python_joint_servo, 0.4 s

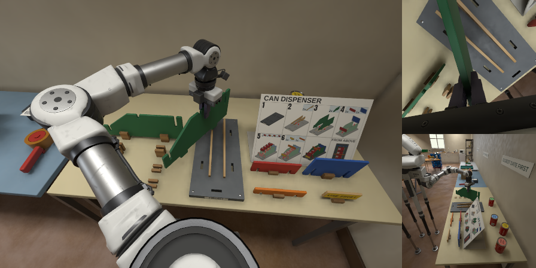R joints -45 105 87 102 74 91 -12, 733 -64 224, -1 1 -100, -71 -70 0, 9. Torso joints 660. Base. Head -5 48. Camera 249 -7 650, 67 -6 -74, -9 -100 0
arm.servo_j([-0.781, 1.833, 1.510, 1.772, 1.299, 1.585, -0.210])
arm.gripper.move(0.009)
torso.move(0.660)
base.move(0.000, 0.000, 0.000)
head.move(-0.089, 0.838)

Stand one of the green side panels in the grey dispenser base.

arm.servo_j([-0.567, 1.866, 1.561, 1.698, 1.273, 1.541, -0.644])
arm.gripper.move(0.000)
head.move(-0.090, 0.838)
